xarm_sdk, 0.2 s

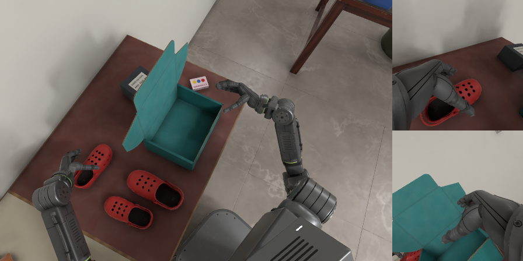R 450 -334 209, 56 81 -18, 83 -55 12, 79, tips 13 -6 104, 18 84 105, 3 85 105, -10 85 102, -24 85 87. L 661 104 85, -12 -68 -72, -98 -5 21, 81, tips 13 10 103, 18 -89 104, 3 -90 105, -11 -90 102, -24 -88 86. Base. Camera 263 70 966, 21 -31 -93, -74 -67 6
right.set_servo_cartesian([450.0, -333.6, 208.9, 147.6, -77.6, 88.5])
right.set_gripper_position(830)
right.move_thumb(12.7, -6.4, 104.3)
right.move_index(17.7, 84.4, 105.4)
right.move_middle(3.3, 85.4, 105.2)
right.move_ring(-10.5, 85.4, 102.2)
right.move_little(-23.7, 85.5, 87.2)
left.set_servo_cartesian([661.3, 103.8, 85.1, 164.0, -41.0, -76.5])
left.set_gripper_position(850)
left.move_thumb(12.6, 10.3, 103.3)
left.move_index(17.7, -89.0, 104.3)
left.move_middle(3.3, -89.5, 105.3)
left.move_ring(-10.6, -90.1, 102.1)
left.move_little(-23.7, -87.9, 85.7)
base.move(0.0, 0.0, 0.0)

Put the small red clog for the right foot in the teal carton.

right.set_servo_cartesian([450.0, -333.8, 208.8, 147.3, -77.6, 88.7])
right.set_gripper_position(749)
right.move_thumb(12.7, -1.4, 104.3)
right.move_index(17.7, 80.4, 105.4)
right.move_middle(3.3, 80.4, 105.2)
right.move_ring(-10.5, 80.4, 102.2)
right.move_little(-23.7, 82.5, 89.2)
left.set_servo_cartesian([660.3, 97.1, 48.7, 166.3, -37.4, -77.9])
base.move(0.0, 0.1, 0.0)
